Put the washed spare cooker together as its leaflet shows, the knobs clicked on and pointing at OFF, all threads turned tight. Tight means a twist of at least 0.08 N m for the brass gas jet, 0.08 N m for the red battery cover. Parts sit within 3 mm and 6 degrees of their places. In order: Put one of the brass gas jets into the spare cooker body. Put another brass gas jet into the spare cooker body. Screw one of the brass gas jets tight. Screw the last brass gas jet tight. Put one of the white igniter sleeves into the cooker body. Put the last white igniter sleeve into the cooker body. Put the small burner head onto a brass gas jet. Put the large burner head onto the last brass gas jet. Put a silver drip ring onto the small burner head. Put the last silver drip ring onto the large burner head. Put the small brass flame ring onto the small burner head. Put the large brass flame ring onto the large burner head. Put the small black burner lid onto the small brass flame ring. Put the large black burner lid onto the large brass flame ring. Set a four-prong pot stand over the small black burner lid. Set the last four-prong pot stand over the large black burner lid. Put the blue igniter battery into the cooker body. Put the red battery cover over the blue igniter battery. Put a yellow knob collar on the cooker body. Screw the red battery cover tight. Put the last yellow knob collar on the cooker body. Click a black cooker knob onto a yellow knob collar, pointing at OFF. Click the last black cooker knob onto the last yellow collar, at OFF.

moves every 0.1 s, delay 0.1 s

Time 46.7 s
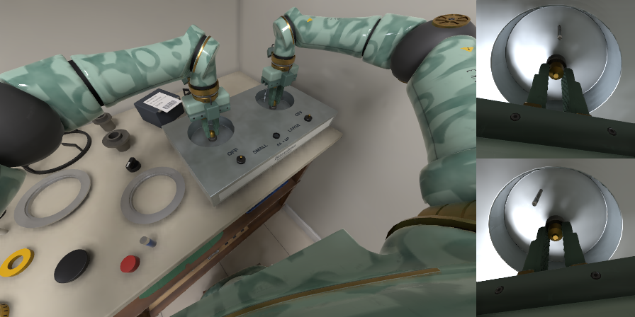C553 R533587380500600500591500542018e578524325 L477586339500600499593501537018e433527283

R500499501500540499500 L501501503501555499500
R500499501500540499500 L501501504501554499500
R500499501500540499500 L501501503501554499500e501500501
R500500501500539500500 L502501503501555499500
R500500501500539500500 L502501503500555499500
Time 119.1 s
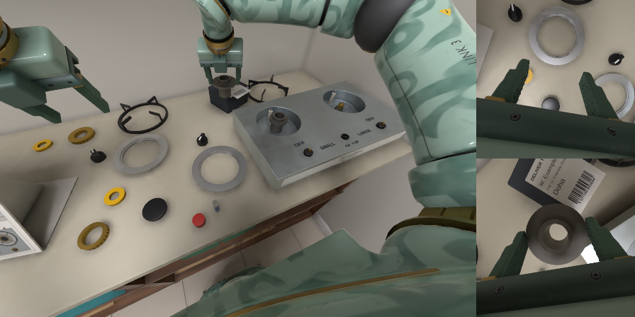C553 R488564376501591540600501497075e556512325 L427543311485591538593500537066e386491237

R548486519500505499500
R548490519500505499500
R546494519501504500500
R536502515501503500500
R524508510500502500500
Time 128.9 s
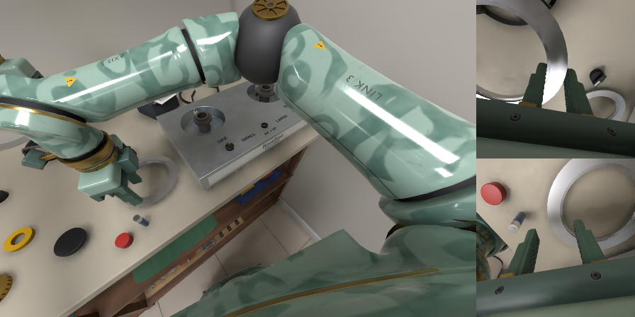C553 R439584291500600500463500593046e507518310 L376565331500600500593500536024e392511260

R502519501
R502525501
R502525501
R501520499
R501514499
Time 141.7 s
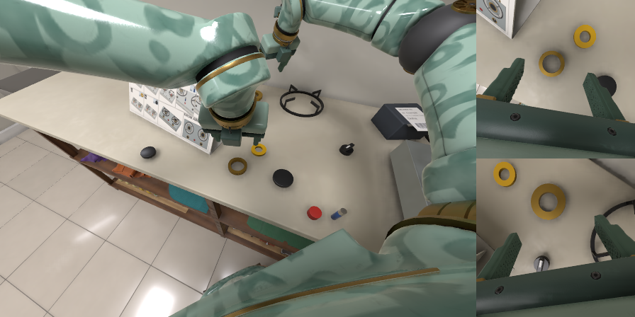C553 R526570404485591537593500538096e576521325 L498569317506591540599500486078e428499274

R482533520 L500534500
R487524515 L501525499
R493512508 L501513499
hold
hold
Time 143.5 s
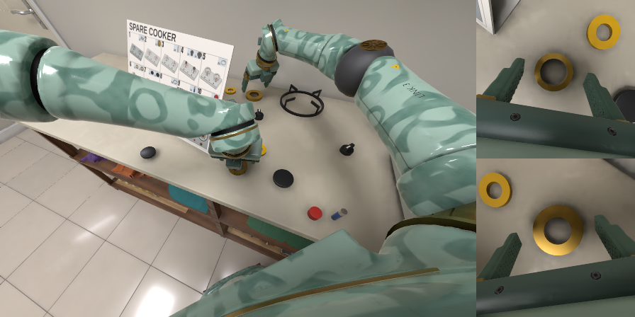C553 R517592414485592537593500538096e557535328 L498591319505591540599500487078e432512279

R500514500 L500514499
R500507499 L500507499
hold
hold
R500499499500500500466 L500499499500500500466
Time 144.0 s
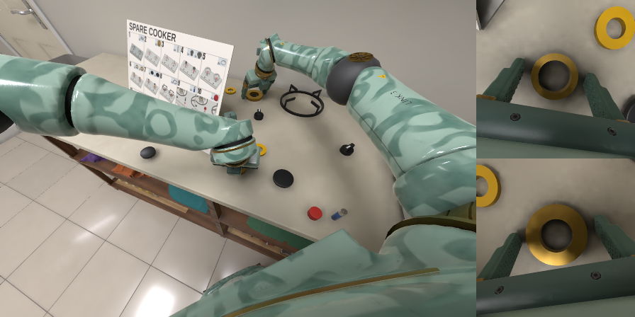C553 R517598414485591537593500538096e556539328 L498598319506591540599500487078e432516281

L500500500
hold
R500499500
hold
hold
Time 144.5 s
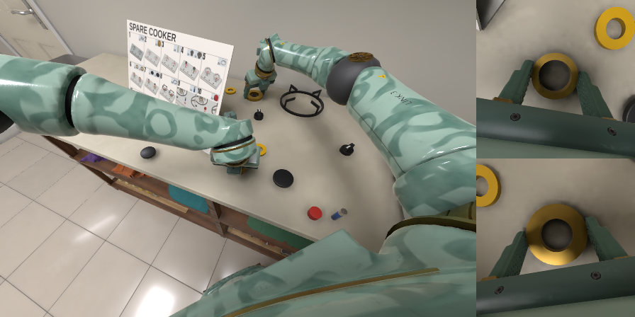C553 R517598414485592537593500538075e556539329 L498598319506591540599500487057e432516281

hold
R501488499500499500500 L499488500
R502475496500498500500 L497476501
R507463490501495500500 L490465505
R513459483501492500500 L482461510
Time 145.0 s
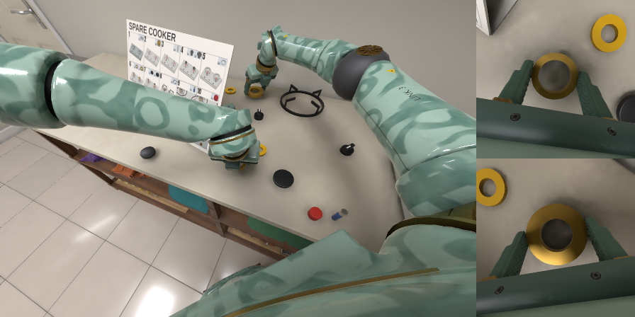C553 R518594414484592537592500539075e558536328 L497593319506591540599500487057e431513279

R517458478500491501500 L476461514
R519460475499490501500 L473462516
R520462474499490500500 L471464518
R520464474499490500500 L471467517
R516472478499493500500 L476475514
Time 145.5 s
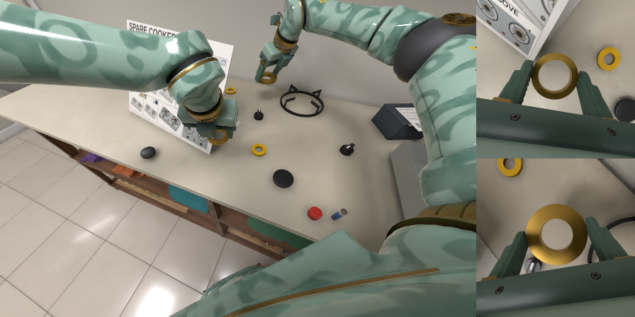C553 R527571402478591535584500555075e579524324 L483572328506591540599500487057e419504274

R512480484500495500500 L483482510
R507489492 L491490505
R502495497 L497496501
hold
hold
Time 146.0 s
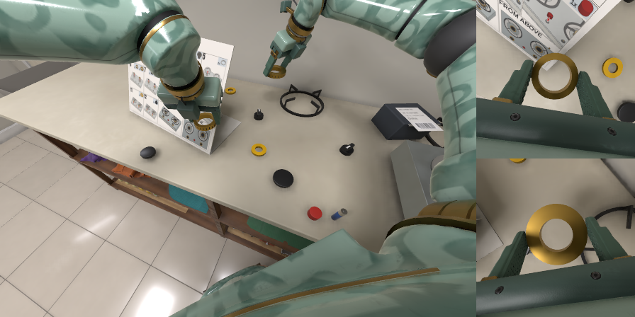C553 R531565397476591533580500560075e587521320 L477565332506591540599500487057e415501270

L500499499
B500500496
B499498487
B497497477
B496496468
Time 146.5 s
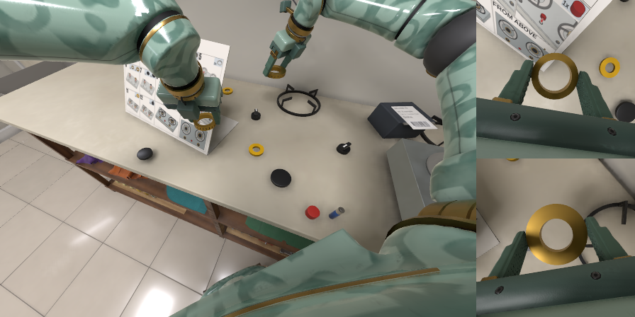C553 R531564397476591533580500560075e588521320 L477565332506591540599500487057e415501270

B496495459
B495494450
B494494443
B493493436
B492492430
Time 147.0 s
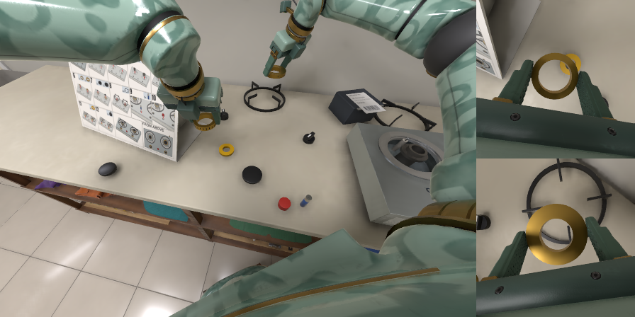C553 R531565397476591533580500560075e584521322 L477565332506591540599500487057e413501268

B492491425
B492491422
B491491419
B491490418
R501498498500500500500 B491490417
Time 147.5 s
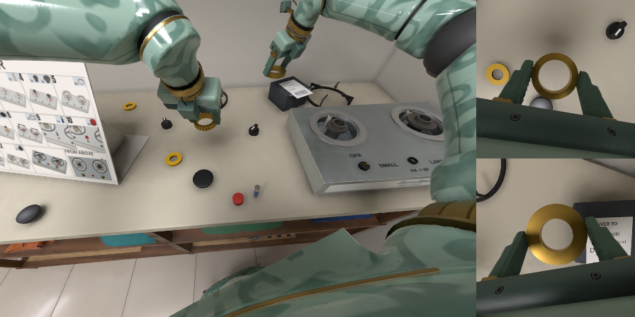C553 R531565397476591533580500560075e583521323 L477565332506591540599500487057e412501268

B491491418
B491491421
R499497498 B492491424
B492492428
B493492433
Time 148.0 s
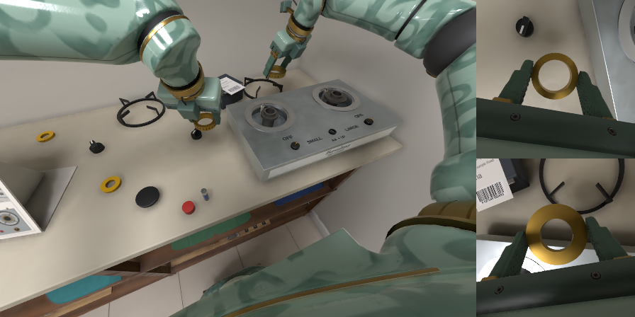C553 R531565397476591533580500560075e583521322 L477565332505591540599500487057e412501268

B494493440
B494494447
B495495455
B496496464
B497497473
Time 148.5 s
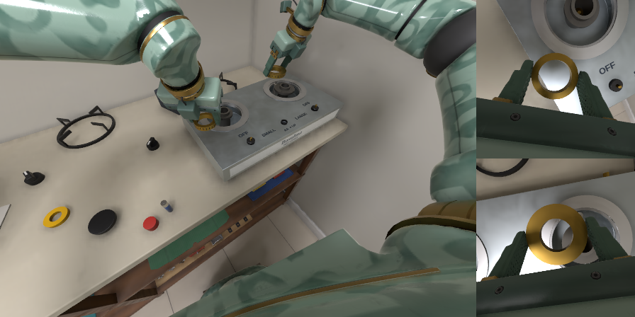C553 R531565397475591533580500560075e585521321 L477565332505591540599500487057e413501269

B499497483
hold
hold
hold
hold
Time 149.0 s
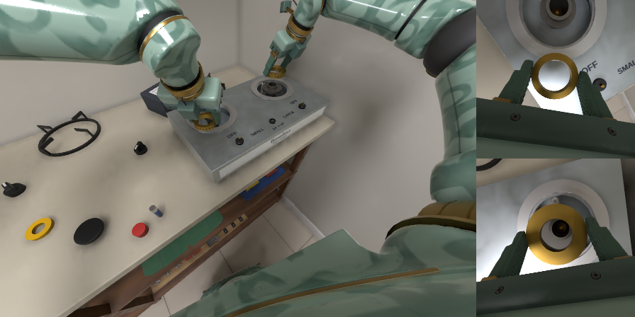C553 R531565397476591533580500560075e587521320 L477565332505591540599500487057e415501270

hold
hold
hold
R502505498500492500500 L500502513
R505512497500484500500 L501505528500501500500
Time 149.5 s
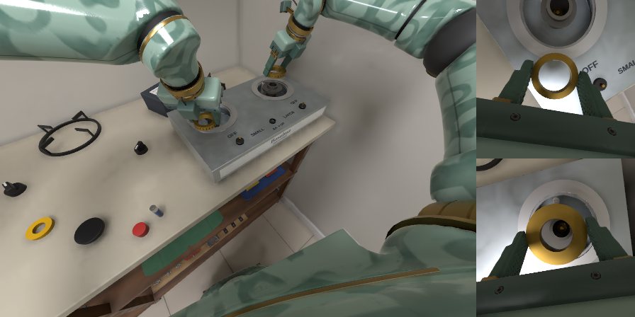C553 R531565397476591533580500560075e587521320 L477565332506591540599500487057e415501270

R507515499500482500500 L502509541
R505512499500486501500 L501509546501501500500
R502505498501492501500 L500507538501501500500
L500504525
L500502512501501500500
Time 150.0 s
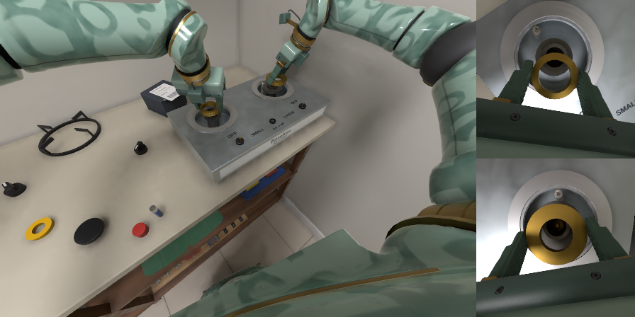C553 R533571396468591526563500578075e589524320 L477570353506592539599500485057e425510277

hold
L500499500
hold
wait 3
R497503502 L500503503
R494507504 L501507507
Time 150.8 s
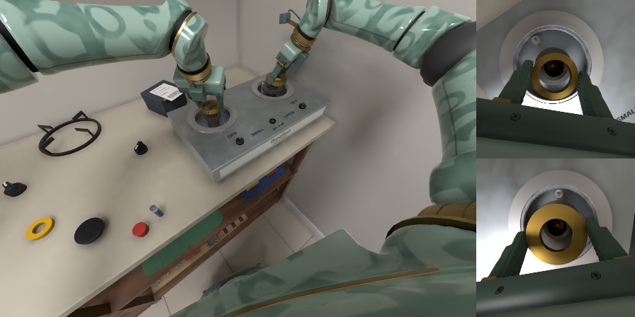C553 R533571396468591526563500578075e589524320 L477570355506591540599500485057e427512278

R495509504 L500509507
R497507501 L500507503
R499505499 L500506500
R500505499 L501506498
R501507499 L500507499
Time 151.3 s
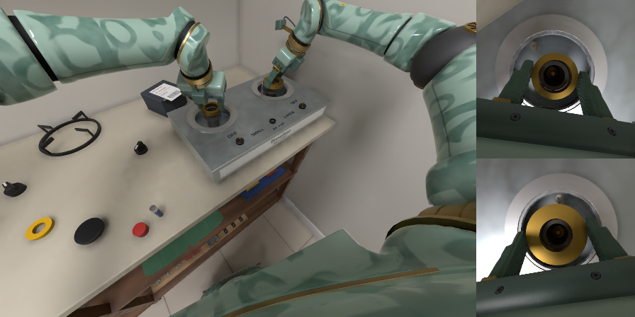C553 R531575397468591526563500578075e587526321 L477575358506592540599500485057e429515280

R501507499 L500506500
R500503499 L500503499
hold
hold
hold
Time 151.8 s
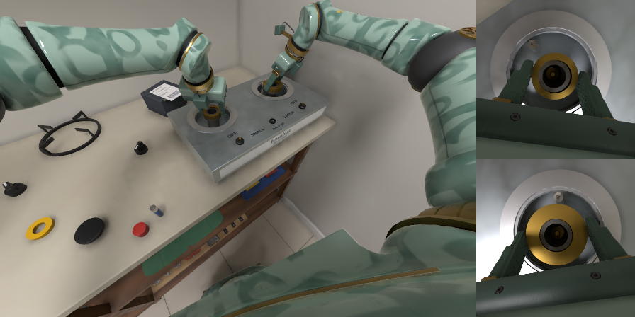C553 R531578398468591526563500578075e587528321 L477578358506591540599500484057e428516280

R500500499500500500510 L499500500500500500510
R500500499500500500509 L499500500500500500509
L500500499
hold
R500492499 L500493499
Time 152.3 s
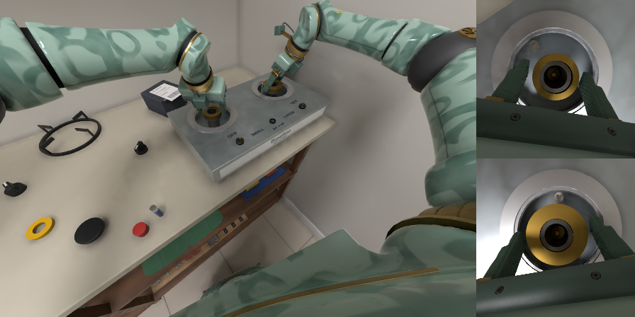C553 R531578398468591526563500578084e587528321 L477578358506591540599500484066e428517280

R499481498 L499484498
R491474492 L491479493500502500500
R480474482 L478480484500505500500
R469479473500500499494 L466484475500508500500
R462486467 L459488471500510499500
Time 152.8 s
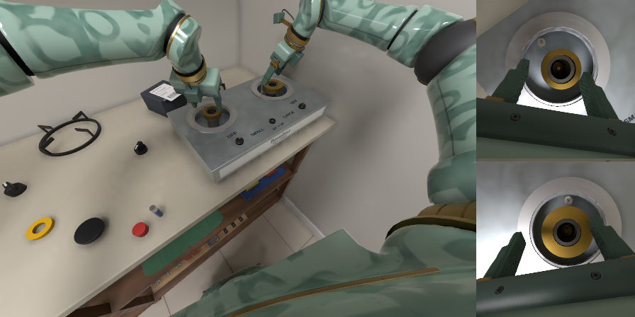C553 R529571395468591526563500578084e586524321 L474572356507591540598500482066e422512277

R460492465 L457492469499512499500
R460495465 L456495468499513500500
R460497465499499500500 L456496468499514500500
R460498465 L456496468499515500500
R459499465e481492505 L457496468499515500500
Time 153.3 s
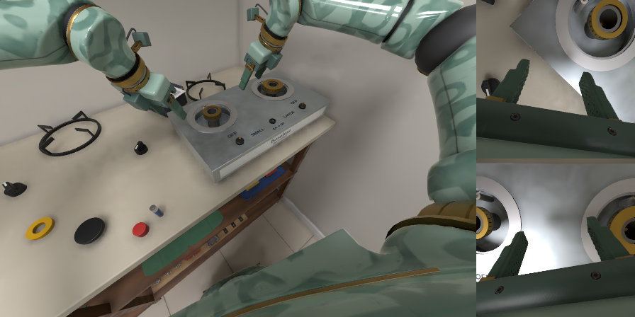C553 R506565377469591526563499578078e583520322 L450566339516591538592500461066e396509263

R460501465 L457497467499515500500
R460502464 L456498467500515500500
R460504465 L456499467499514499500
R460504465 L456499468499514499500
R460504465 L456499468499514500500
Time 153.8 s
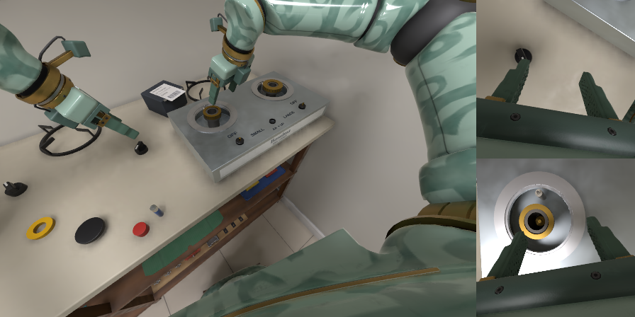C553 R484566359468591526563500578078e571517325 L426565322526591533578500438066e377513242

R461504465 L456500468499513500500
R461505466 L456500468499511500500
R460507466 L461500471500509500500e491504468
R460507466500499500500 L469500477500507500500
R461508466 L481500485499504500500
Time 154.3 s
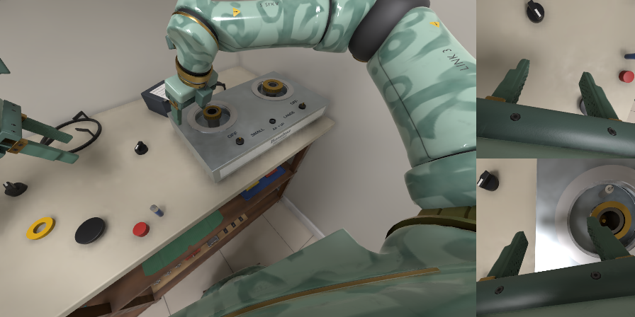C553 R465569342468591525562500578078e552516327 L405565308532591527564500423066e368517222

R461509466 L492500494
R461509466
R461510466500500500500
R462513466
R462515467
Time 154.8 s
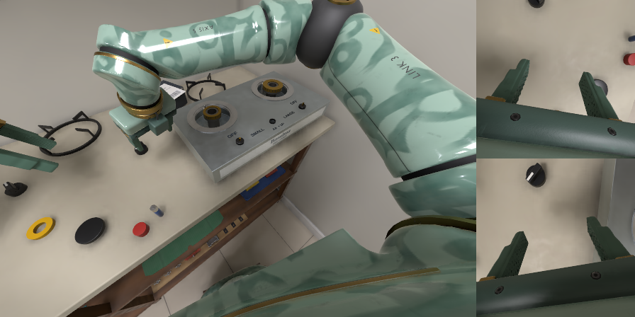C553 R441574323469592525562500578078e529518322 L398565303533591524560500420066e367518218

R468516473
R478517481
R488514489
hold
R499501499
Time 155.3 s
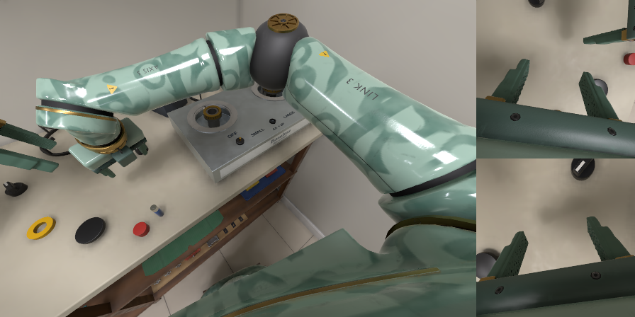C553 R426583310469592525562500578078e512523315 L398566303533591524560500420066e367518218

hold
hold
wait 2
R502500500
hold
hold
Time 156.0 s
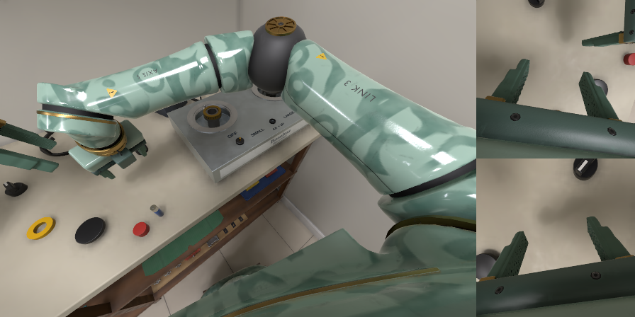C553 R426583310468591525562500579078e512523315 L398566303533591524560500420066e367518218

R500499500
hold
B499500501
B495499510
B487498527
B478497544
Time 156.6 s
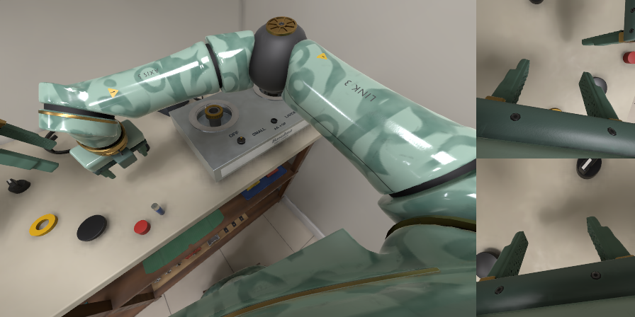C553 R426584310468592525562500579078e513523315 L398566303533591524560499420066e367518220

L500498496 B472496555
B470496559
B473496555
B479497542
B487498525
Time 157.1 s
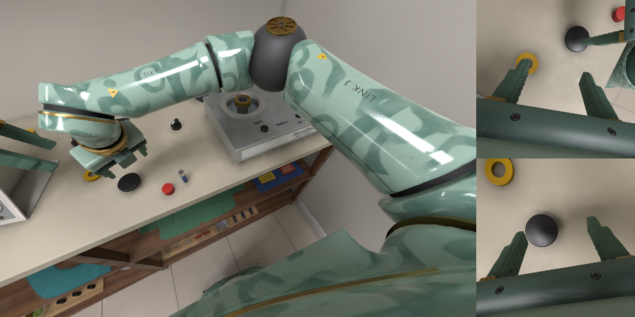C553 R426583311468591525562500579078e513524316 L398565303533591525560500420066e367518219

hold
hold
hold
hold
hold
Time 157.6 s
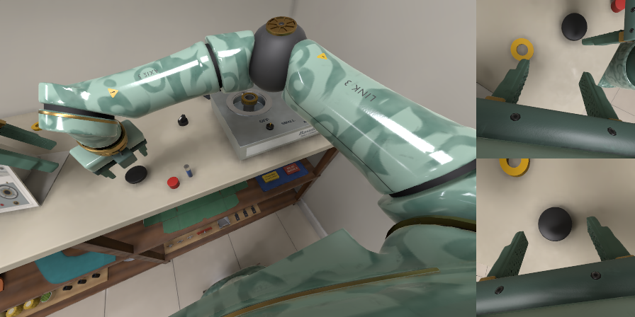C553 R426583310468591525562500579078e513523315 L398566303533591524560500420066e367518218

hold
hold
R498499499 L490502492
R497499499500499500500 L477505483
L466508474
